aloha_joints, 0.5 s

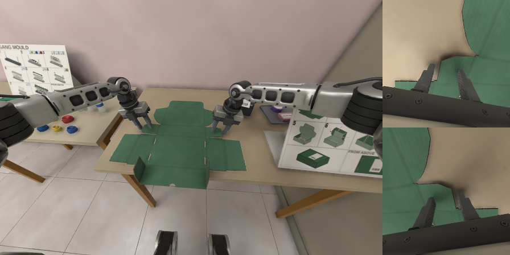R joints 87 26 -106 73 -79 64 -134, 529 -103 22, 1 20 -98, -3 -98 -21, 45. L joints 76 42 -87 70 -87 75 -156, 537 245 23, 0 -21 -98, -3 -98 21, 45. Torso joints 379. Base. Head 3 46. Camera 121 4 454, 70 4 -72, 5 -100 0
[1.323, 0.728, -1.510, 1.215, -1.516, 1.316, -2.715, 0.41, 1.516, 0.448, -1.851, 1.271, -1.377, 1.114, -2.346, 0.41, 0.379, 0.000, 0.000, 0.000, 0.051, 0.799]

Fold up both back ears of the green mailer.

[1.377, 0.678, -1.500, 1.270, -1.520, 1.367, -2.602, 0.42, 1.561, 0.367, -1.818, 1.249, -1.356, 1.168, -2.283, 0.41, 0.379, 0.000, 0.000, 0.000, 0.052, 0.798]
